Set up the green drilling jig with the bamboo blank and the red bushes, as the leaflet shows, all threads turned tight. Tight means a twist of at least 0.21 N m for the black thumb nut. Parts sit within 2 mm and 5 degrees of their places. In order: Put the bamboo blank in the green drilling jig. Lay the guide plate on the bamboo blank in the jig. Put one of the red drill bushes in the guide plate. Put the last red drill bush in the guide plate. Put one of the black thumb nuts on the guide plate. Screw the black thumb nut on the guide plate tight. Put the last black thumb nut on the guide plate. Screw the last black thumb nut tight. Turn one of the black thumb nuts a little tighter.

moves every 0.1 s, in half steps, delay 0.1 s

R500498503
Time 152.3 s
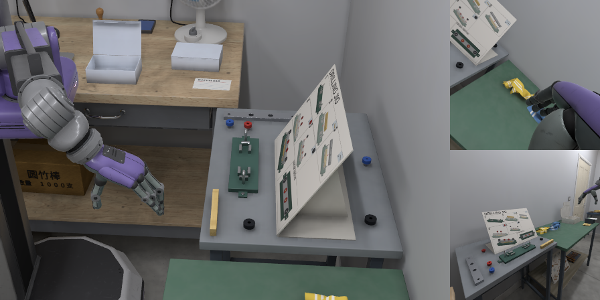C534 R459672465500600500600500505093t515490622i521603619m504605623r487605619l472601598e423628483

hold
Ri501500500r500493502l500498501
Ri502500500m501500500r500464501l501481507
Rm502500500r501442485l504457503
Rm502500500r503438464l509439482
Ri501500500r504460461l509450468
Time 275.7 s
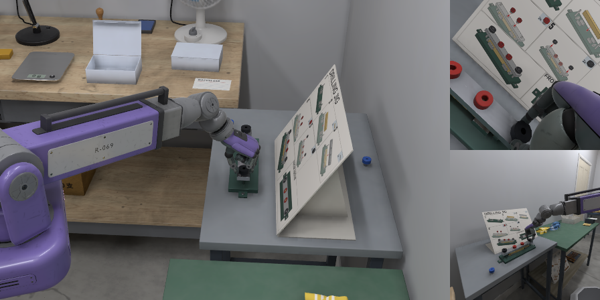C534 R516731574499600501600501496005t515530621i515567622m507533570r492529564l483531557e472676550

R502498499497620500500
R500498497497622500500
R500498497497622500500
R500498497497620502500
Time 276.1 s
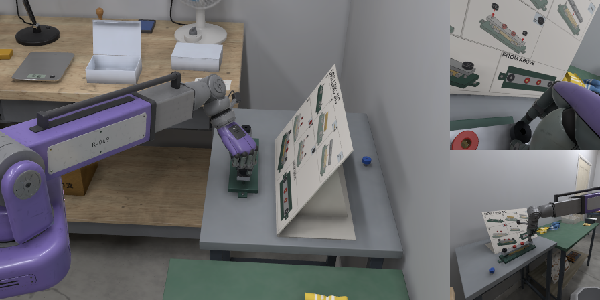C534 R516731573501600501565501424005t515529621i515567622m507533570r492529564l483531557e477677570

R500498497497620502500
R500498497497616502500
R500496497498582501500
R500496497498540501500
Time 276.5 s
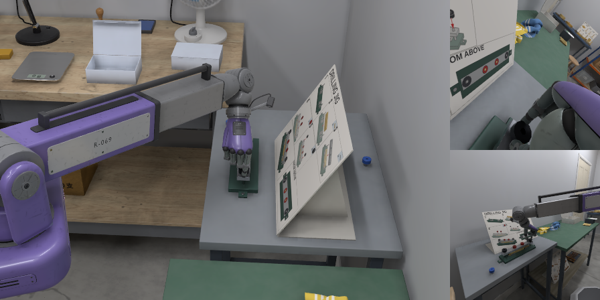C534 R516731574501600500492500400005t515529621i515567622m507533570r492529564l483531557e495678582

hold
hold
hold
Rt502510497i501491498r500500499
Rt500502500i500499500r500500499
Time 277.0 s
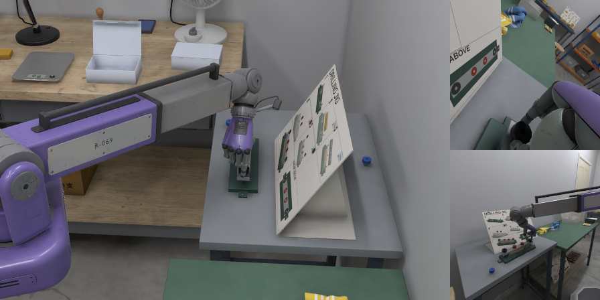C534 R516731574501600500483500402006t514529621i515567622m507533570r492529564l483531557e500678583

R499494498t500499500i500501500r499500500
Rr499500500
Rt500500499i500501500r500500499
R499500498501492502500t500499500i500501500r500500499
R499500498501456502500t500496500i500504500
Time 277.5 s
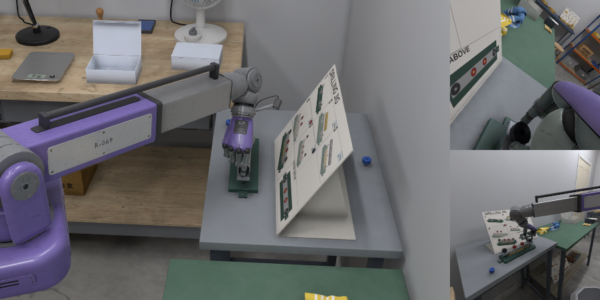C534 R516731574501600499483500402009t514527622i515568622m507533570r492529565l483531557e500677583

R498500497500416500500t501491500i500508500m500502505r500500503l499501504
R498498497502390499500t501492500i500508500m500501510l500500508
R499496496500382497500t501495500m500500510r500502509l500500510
R500496497500382497500i500502500m499502509l500500506
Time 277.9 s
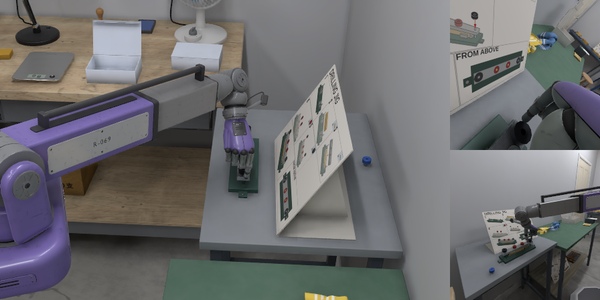C534 R516731574499600500528500404020t515520622i515575623m507534574r492529567l482532560e489677580

R499496498500382497500i500499500m499502508r500501505l500501504
R499498498502382499500m499503506r499501503l500501502
R498498497502382499500m500501503r499501503l500501502
R498498497502382499500m500501502r499501503l500501502
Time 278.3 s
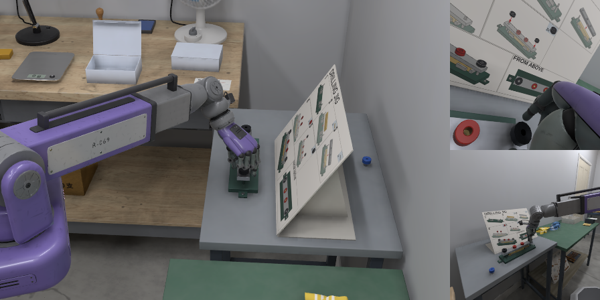C534 R516731574499600500589501454023t515518622i515577623m506535585r492530575l482532567e474677564

R498498497502384499500
R499496496503388498500r500500501l500500502
R502496496503392498500l500500502
R502496496504394499500
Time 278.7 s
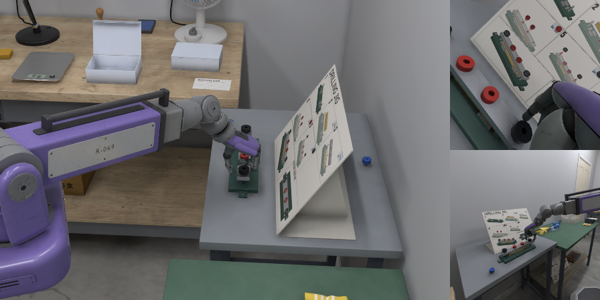C534 R516732574499600499595502530023t515518622i515576623m506536587r491531578l482533569e473676545

R502496496504392499500
R503496498504390499500t500503500i500497500
R503496498503386500500t500504500i500496500
R502496499504384502500t500504500
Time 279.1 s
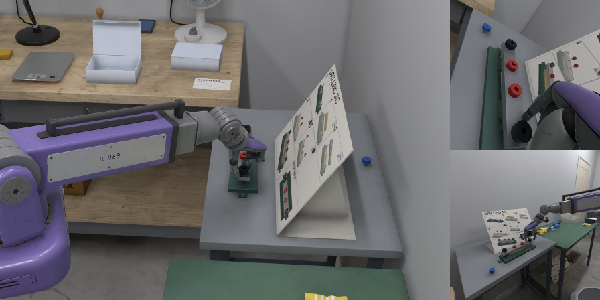C534 R516732573500600499551501586022t515519622i515576623m506536587r491531578l482532570e484677534

R502496499502382503500t500504500
R502496499502382503500t500503500i500498500
R502498499501382502500t500503500
R500496497502410503500t500504500i500498500
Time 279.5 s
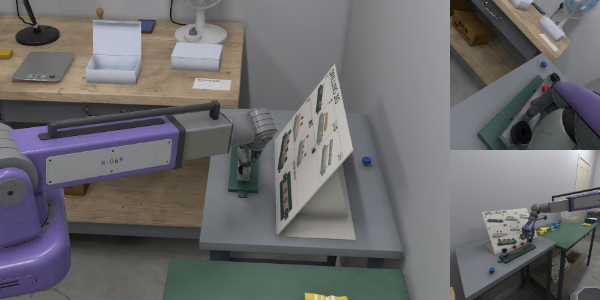C534 R516731574501600499475501597016t515523622i515573623m506536587r491531578l482532570e505677535

R500496497500452503500t500504500
R500496497500486503500t500504500
Rt500504500
Rt500499500
